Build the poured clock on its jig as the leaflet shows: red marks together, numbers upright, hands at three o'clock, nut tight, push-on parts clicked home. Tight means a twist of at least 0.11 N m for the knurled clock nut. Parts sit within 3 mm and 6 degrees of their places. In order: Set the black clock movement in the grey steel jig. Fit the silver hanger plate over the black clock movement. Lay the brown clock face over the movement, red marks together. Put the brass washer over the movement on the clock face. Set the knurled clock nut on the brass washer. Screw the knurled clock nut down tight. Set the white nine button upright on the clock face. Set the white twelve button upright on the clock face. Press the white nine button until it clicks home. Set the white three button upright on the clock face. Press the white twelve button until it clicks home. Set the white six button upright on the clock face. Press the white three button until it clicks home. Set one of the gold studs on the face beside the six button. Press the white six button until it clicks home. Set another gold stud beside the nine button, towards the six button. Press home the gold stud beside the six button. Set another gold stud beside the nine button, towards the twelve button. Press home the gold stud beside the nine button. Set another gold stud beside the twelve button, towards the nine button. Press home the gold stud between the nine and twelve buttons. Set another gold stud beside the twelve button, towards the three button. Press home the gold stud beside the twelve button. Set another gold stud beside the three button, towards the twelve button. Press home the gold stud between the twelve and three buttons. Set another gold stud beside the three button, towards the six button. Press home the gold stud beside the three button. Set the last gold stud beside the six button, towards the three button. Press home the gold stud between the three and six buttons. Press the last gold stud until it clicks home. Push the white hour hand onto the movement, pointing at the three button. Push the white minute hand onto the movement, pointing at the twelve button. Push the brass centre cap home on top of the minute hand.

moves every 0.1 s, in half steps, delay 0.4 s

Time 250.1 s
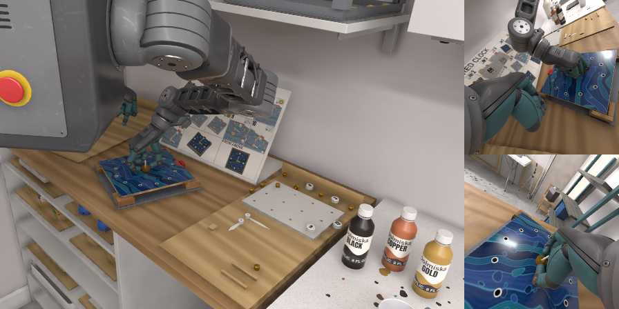C526 R443651511500600500415500447014t517527606i518567607m507543575r490540566e515571463 L421627546499600500401499512000t521456580i517452624m507456574r490460566e345555485

Rt500501499i500497499m500500499r500500499
R500502500t500503498i501495497m500500497r500500497
R502502501500512500500t500505498e511496498
R502502501500548500500t500506498i501493497m500500497r500500497
R503500502500582500500i501493498m500500497r500500497
R504500501500594500500m500500497
R503502502502594501500t501506498m500500497r500500497e558486459
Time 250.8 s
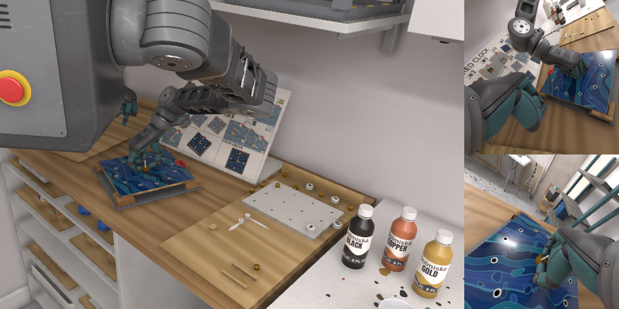C526 R443651511500600500415500447009t517529606i518564608m507543573r490540565e515571463 L421627546499600500401499512000t521456580i517452624m507456574r490460566e345555485

R503502500502588501500e544498458
R501502498500582503500m500500497r500501497e528528446
R501502498499580502500e511560428
R501502498499580502500m500500497r500501498e494578421
R503502500500584500500
